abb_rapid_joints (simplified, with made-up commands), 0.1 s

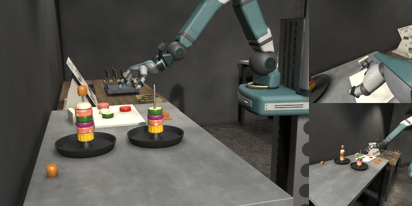R joints -14 16 125 -21 64, 616 175 992, 41 66 -63, 85 -53 0, 42, tips 15 8 125, 15 85 126, 6 43 74. Torso joints 569. Base. Camera 536 1433 1200, -1 -98 -21, -100 2 -3
MoveAbsJ [-13.8,16.3,125.2,-21.0,64.1], v10, fine, tool0;
g_MoveTo 41.6;
Set_thumb [15.3,7.7,124.6];
Set_index [15.2,85.2,125.7];
Set_middle [6.2,43.4,74.1];
Set_torso [568.9];
Set_base [0.0,0.0,0.0];

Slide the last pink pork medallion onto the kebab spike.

MoveAbsJ [-8.8,19.4,123.8,-22.7,64.0], v300, fine, tool0;
g_MoveTo 41.3;
Set_thumb [14.7,7.7,124.5];
Set_index [15.2,85.4,125.7];
Set_middle [6.2,43.4,73.5];
